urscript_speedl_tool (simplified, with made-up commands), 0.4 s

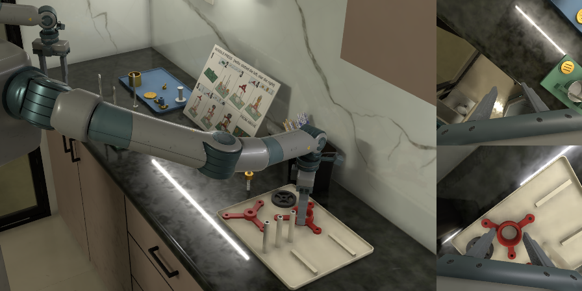R 270 1111 1440, 0 100 0, -22 0 -98, 77. L -615 1001 2102, 0 100 0, 99 0 -16, 67. Base. Camera 1140, 1 52 85, 100 -1 0

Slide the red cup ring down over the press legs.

right: speedl(in_tool([0.000, 0.000, 0.002, 0.00, 0.00, 0.00]), a=5)
right: rq_move(181)
left: speedl(in_tool([0.000, 0.000, 0.000, 0.00, 0.00, 0.00]), a=5)
left: rq_move(122)
set_base([0.000, 0.000, 0.000])
